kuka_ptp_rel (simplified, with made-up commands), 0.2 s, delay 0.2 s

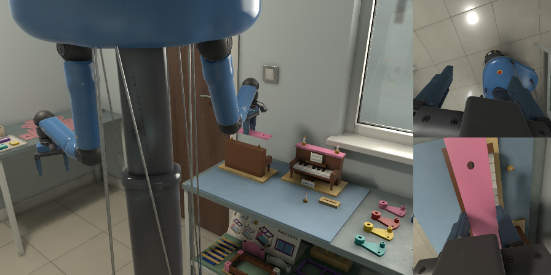R joints 27 21 90 0 -109 -73, 508 -435 961, 3 -1 -100, 71 -70 3, 45. L joints 44 -5 112 0 -107 -27, 310 440 899, 0 0 -100, 30 -95 0, 94. Torso joints 765. Base. Camera -1088 -81 1563, 93 -8 -37, -9 -100 -1

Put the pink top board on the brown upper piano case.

R: PTP_REL {A1 -0.20, A2 -0.37, A3 -0.89, A4 -0.04, A5 0.24, A6 0.04}
R: GRIP(38.1)
L: PTP_REL {A1 0.25, A2 -0.03, A3 0.04, A4 0.08, A5 0.01, A6 -0.22}
